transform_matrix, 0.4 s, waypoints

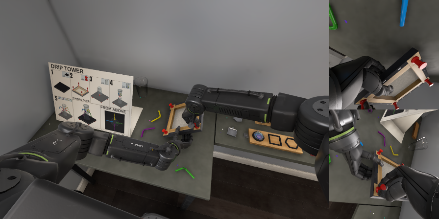R 522 14 137, 8 -54 -84, 37 80 -48, 3, tips 12 30 104, 20 47 106, 5 44 104, -9 36 47, -18 35 43. L 515 67 67, 99 10 -1, -5 59 81, 33, tips 13 -16 105, 18 -62 105, 3 -62 105, -10 -62 102, -23 -64 92. Base. Head 18 51. Camera 127 24 706, 59 19 -78, 31 -95 0
right matrix: -0.927 0.366 0.078 0.522 0.271 0.799 -0.537 0.014 -0.259 -0.477 -0.840 0.137; gripper: 0.003; thumb: 0.012 0.030 0.104; index: 0.020 0.047 0.106; middle: 0.005 0.044 0.104; ring: -0.009 0.036 0.047; little: -0.018 0.035 0.043
left matrix: -0.089 -0.050 0.995 0.515 0.805 0.585 0.101 0.067 -0.587 0.809 -0.011 0.067; gripper: 0.033; thumb: 0.013 -0.016 0.105; index: 0.018 -0.062 0.105; middle: 0.003 -0.062 0.105; ring: -0.010 -0.062 0.102; little: -0.023 -0.064 0.092
base: 0.000 0.000 0.000
head: 0.313 0.894

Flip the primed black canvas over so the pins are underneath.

right matrix: -0.927 0.366 0.078 0.522 0.270 0.799 -0.537 0.014 -0.259 -0.477 -0.840 0.137; gripper: 0.000; thumb: 0.014 0.041 0.100; index: 0.018 0.039 0.102; middle: 0.005 0.040 0.102
left gripper: 0.019; thumb: 0.013 -0.023 0.105; index: 0.018 -0.053 0.105; middle: 0.004 -0.054 0.105; ring: -0.010 -0.054 0.102; little: -0.023 -0.056 0.092
